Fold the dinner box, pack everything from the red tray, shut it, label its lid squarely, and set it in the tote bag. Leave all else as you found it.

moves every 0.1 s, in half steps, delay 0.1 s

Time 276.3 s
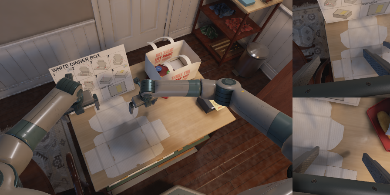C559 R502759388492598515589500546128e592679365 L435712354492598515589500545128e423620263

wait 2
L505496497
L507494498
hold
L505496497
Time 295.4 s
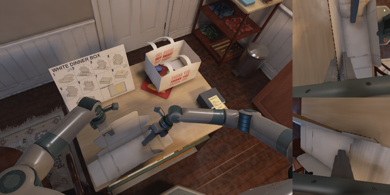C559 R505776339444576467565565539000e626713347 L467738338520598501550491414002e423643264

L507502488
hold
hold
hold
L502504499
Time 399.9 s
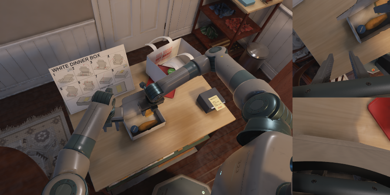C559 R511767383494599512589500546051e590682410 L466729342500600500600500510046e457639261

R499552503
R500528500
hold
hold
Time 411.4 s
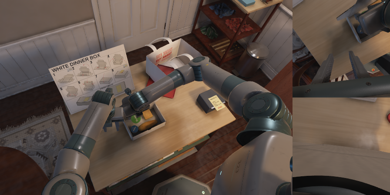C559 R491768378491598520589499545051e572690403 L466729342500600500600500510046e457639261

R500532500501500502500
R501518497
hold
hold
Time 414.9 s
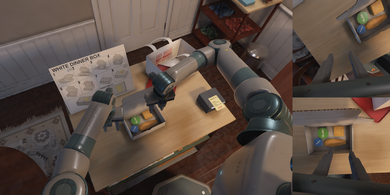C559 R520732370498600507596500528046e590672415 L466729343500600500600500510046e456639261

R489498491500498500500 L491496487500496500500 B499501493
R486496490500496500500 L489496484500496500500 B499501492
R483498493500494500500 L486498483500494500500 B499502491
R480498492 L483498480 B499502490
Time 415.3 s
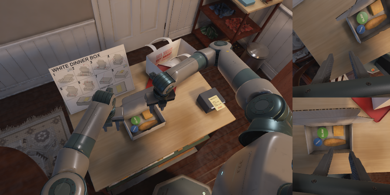C559 R520732370498600506596500528046e591673413 L466729343500600500600500510046e456638261

R476498490502494499500 L482498478500494500500 B499502488
R473498487500494500500 L481498477500494500500 B499502487
R472498489501492502500 L479498475500492500500 B498502486
R469498486501492502500 L477498473500492500500 B498502485
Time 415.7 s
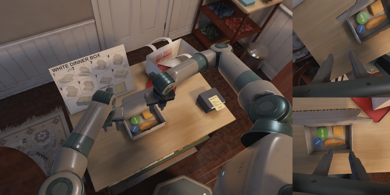C559 R520732370498600507596500528046e592675411 L466729343501600500600500510046e454638262

R468498484501492502500 L477498470501492502500 B498503483
R465496485500492500500 L474496470501492502500 B498503482
R462498485500492500500 L471498467500492500500 B498503481
R460498484500490500500 L469498466500490500500e485494476 B498503481
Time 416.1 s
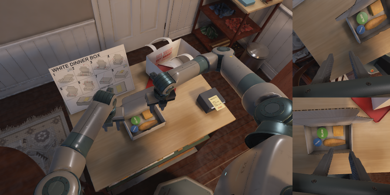C559 R521732370498600507596500528046e594677408 L467729343500600500600500509046e452638262

R459498483500490500500 L469498464500490500500 B498503480
R456496483500490500500 L467498463500490500500 B498503479
R457498482500490500500 L465498462500490500500 B497504478
R454498483501488501500 L464498462500490500500 B497504477
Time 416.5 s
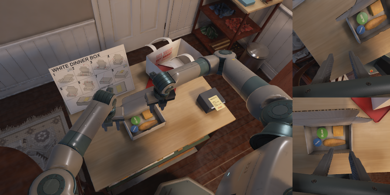C559 R521732371498600506596500528046e596679404 L467729343500600500600500509046e449637263

R454498481501488501500 L464498460500488500500 B497504477
R449496480501488501500 L463498458500488500500 B498504477
R449498481500488500500 L461500457500488500500 B497504476
R447498481500488500500 L462498456500488500500 B497504475
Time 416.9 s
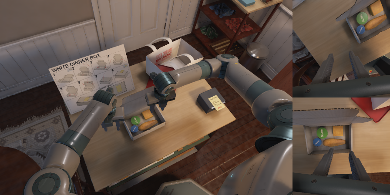C559 R521732371498600507596500528046e598681400 L467729343500600500600500509046e446637264

R448498480500488500500 L461498457500488500500e478496464 B497504475
R449498480502488501500 L461496456500486500500e477494462 B498504474
R445498478502488501500 L459498455500488500500e478492464 B497504474
R445496479502488501500 L458498456500486500500e477496461 B497504474
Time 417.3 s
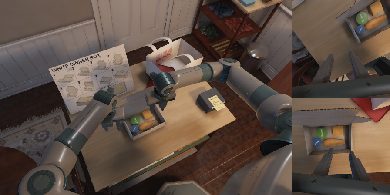C559 R521732371498600507596500527046e600682395 L467729343500600500600500509046e443635265

R446496479500486500500 L459498455500488500500 B497504474
R447498478500486500500 L459498455500488500500 B497504474
R446498479500486500500 L458498455500488500500 B497505474
R446498480500488500500 L458498455500488500500 B497505475
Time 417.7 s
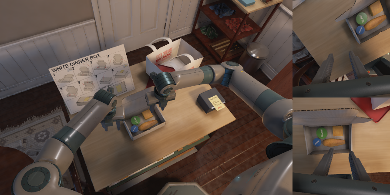C559 R521732371498600507596500528046e601683390 L467729343500600500600500509046e440635266

R447498479500488500500 L457498455500486500500 B497504475
R446498480502488501500 L458498455498486499500 B497504475
R449498481502488501500 L460498457498488499500 B498504475
R451498481502488501500 L463498460500488500500e481496466 B498504475
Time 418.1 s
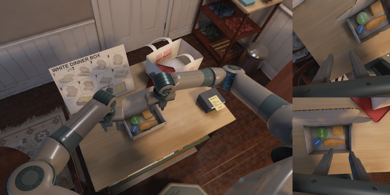C559 R521732371498600507596499528046e602683385 L467729343501600500600499509046e437635267

R449498481500488500500 L462500461500488500500 B497504476
R451496481499488502500 L463498460500488500500 B497504477
R454498481499488502500 L465498459500488500500 B497504478
R453496482499488502500 L466498461500490500500 B498503478
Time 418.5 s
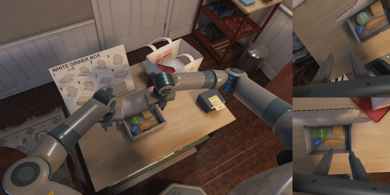C559 R520732370498600507596500528046e604682381 L467729343500600500600499510046e434634269

R457498484500490500500 L468498465500490500500 B498503478
R456498485502490501500 L467498466500490500500 B498503479
R460500487502490501500 L470498468500490500500 B497503480
R461498484502490501500 L471498466499490502500 B498503482
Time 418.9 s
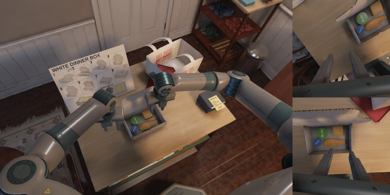C559 R521732371498600507596500528046e604682377 L467729343501600500600499509046e432634270

R465496486500492500500 L472496467499492502500 B498503483
R466496487500492500500e464492499 L475498471500492500500e487494478 B498503484
R468498488500492500500e468492499 L475498474500492500500 B498503484
R470498487 L479498476500492500500 B499503485
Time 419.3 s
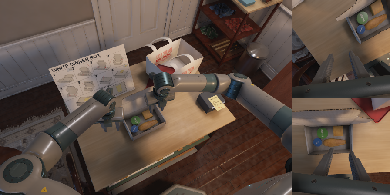C559 R520732370499600507596499528046e604681374 L466729343500600500600500510046e430633271

R474498489499494502500 L480496478500494500500 B499502487
R476498490499494502500 L482498479500494500500 B498502488
R480498491500494500500 L485498481500494500500 B498501489
R481498492502494501500 L487498481 B499501490
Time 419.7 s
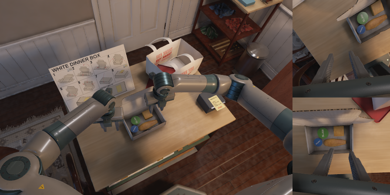C559 R520732370498600507596500528046e605680371 L466729343500600500600500510046e429632271

R485498493 L488498484500496500500 B499501492
R487500494500496500500 L491498489 B499502493
R489498495 L493498490500496500500 B499501495
R491498495500498500500 L494498490 B500501496
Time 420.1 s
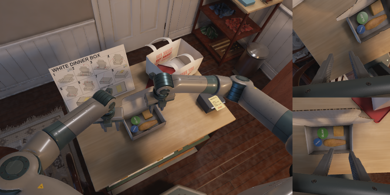C559 R520732370499600507596499529046e605680370 L466729342501600500599499510046e428632271

L496498493 B500500497
R499498498
hold
hold
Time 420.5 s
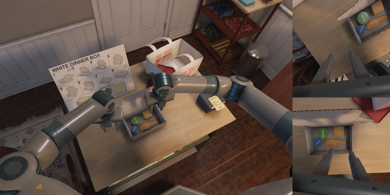C559 R520732370498600507596499528046e604680369 L466729342501600500599499510046e428632271

hold
R504496501500496500500 L502496501500504500500
R510490515500474500500 L502490515500520500500
R519482530499450498500 L499482533500538500500
R525474544499430498500 L500476546500552500500
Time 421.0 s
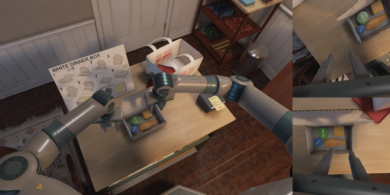C559 R520731371498600507593499536046e606678371 L466729343501600500600499504046e429632273

R529472547499422498500 L499474549499558502500
R529472547499420498500 L499474549501560502500
R529472547499422496500 L497474549501560502500e524492540
R527472547499422496500 L499474549502560501500e526490540
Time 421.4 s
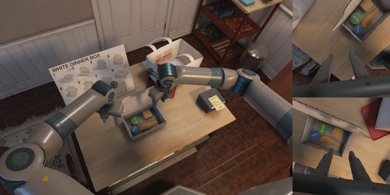C559 R524727380497600505568498573046e611671375 L465725352500600500596500471046e432631278

R525470546499422496500 L501476548502560501500
R525476546499420496500 L506484547500560500500
R522476548499420498500 L510490548501560502500
R514486547497420497500 L517500546501560502500
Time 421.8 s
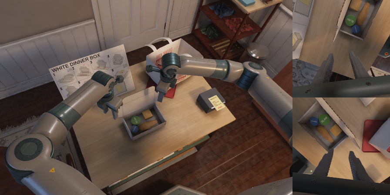C559 R528722389498600503523498597046e614664378 L465721362500600500577500436046e436630285

R506498547497422497500 L521510543501560502500
R493510548499422496500e475474501 L526514542500560500500
R488518544501426496500 L526518540500556500500
R488514530501446498500 L519512528502540501500
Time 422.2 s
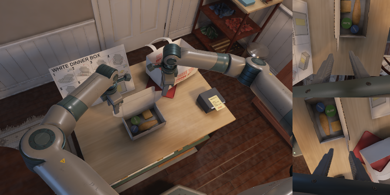C559 R528724397499600500477500597046e612660379 L469724370500600500550500413046e441633292

hold
hold
hold
R503498497
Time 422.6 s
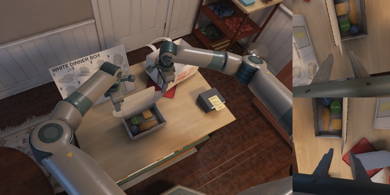C559 R527725399500600500465500594046e610659379 L470725371500600501541501409046e443634293

hold
hold
hold
R504500501
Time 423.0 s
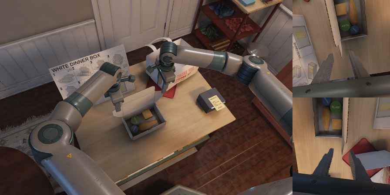C559 R527725399500600500465500594046e611659379 L470725371500600501542501409046e443634293

hold
hold
hold
R501530498 L501532498
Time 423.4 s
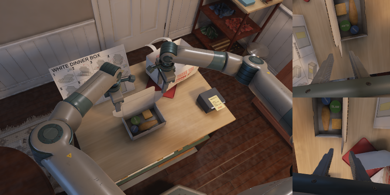C559 R527725400500600500465500594046e611659379 L470725371500600501542501409046e443634293

R499562498500498500500 L501564498498500499500e515540512
R499590496 L501594496498498499500e521558520
R499592498500498500500 L501592498e522554518
R501566496 L501566498
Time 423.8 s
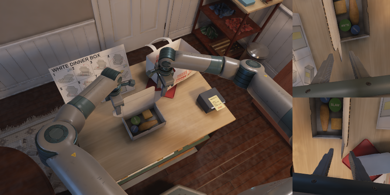C559 R527739400500600500464500593046e609666377 L470739371500600500542499409046e445641295

R501532496500498500460 L501532498500500500460
R501506496502500501460 L501506498500500500460
R503498497500500500465 L503498497500500500471
hold
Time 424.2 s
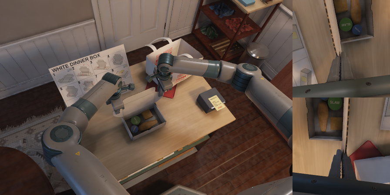C559 R527742399500600500464500593001e609668376 L470742371500600500542499409001e446643295

hold
hold
R501498498502504501500 L503496497500496500500
R502498492501524502500 L505496491500474500500
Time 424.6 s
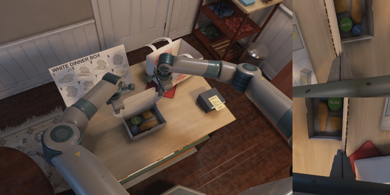C559 R527742399500600500464500593001e609668376 L470742371500600499543499410001e446643295

R504498486501548502500 L510496486500448500500
R505498481500566500500 L513496483500428500500
R502498478500576500500 L515498481500418500500
R500498477500578500500 L519498482500416500500e501498502
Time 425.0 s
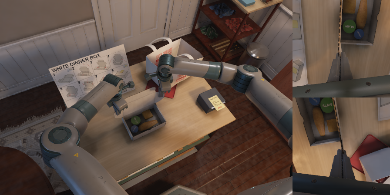C559 R528742397500600500496500600001e610670375 L471742369500600500572500430001e444643294

R498498477500578500500e496514493 L521498485500414500500
R496498478500578500500 L522498487500414500500
R494498478500578500500 L523496492500414500500
R491498479500580500500 L522498494500414500500
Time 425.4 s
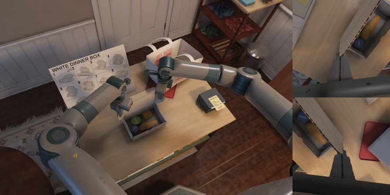C559 R527742394500600500542500591001e610673374 L475742367500600500596500474001e444642294

R489498480499578502500 L524498496500414500500
R489498480503578503500 L524498496502416501500e509502511
R491500479507574506500e499522489 L526500495508418502500
R492502475515570512500 L527502491517422505500
